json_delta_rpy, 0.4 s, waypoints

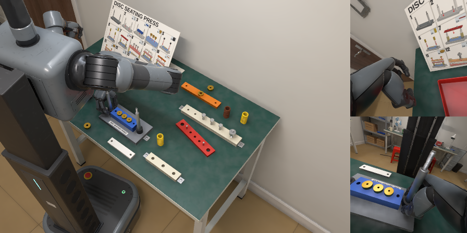R 264 -60 39, -13 -32 -94, -93 36 1, 25, tips 17 24 124, 25 65 125, 6 66 125, -14 43 57. L 490 259 144, 0 0 -100, -97 -26 0, 19, tips 17 -22 108, 26 -70 109, 6 -44 75, -13 -40 67. Base. Camera -485 -733 1222, 56 26 -79, 43 -90 0

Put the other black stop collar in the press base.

{"right": {"position": {"x": 0.7, "y": -0.8, "z": -1.3}, "rotation": {"roll": -0.1, "pitch": 0.0, "yaw": 0.0}, "grip": 0.42, "thumb": {"thumb_x": 0.1, "thumb_y": -7.7, "thumb_z": 0.0}, "index": {"index_x": 1.1, "index_y": 11.5, "index_z": -0.1}, "middle": {"middle_x": 0.0, "middle_y": 11.0, "middle_z": -0.4}, "ring": {"ring_x": 0.0, "ring_y": -1.0, "ring_z": 4.0}}, "left": {"position": {"x": 0.3, "y": -0.2, "z": 0.0}, "rotation": {"roll": 0.1, "pitch": 0.1, "yaw": 0.0}, "thumb": {"thumb_x": 0.0, "thumb_y": -0.1, "thumb_z": 0.0}, "index": {"index_x": 0.2, "index_y": 0.0, "index_z": 0.0}, "middle": {"middle_x": 0.0, "middle_y": 0.0, "middle_z": 0.1}, "ring": {"ring_x": -0.2, "ring_y": 0.0, "ring_z": -0.6}}}
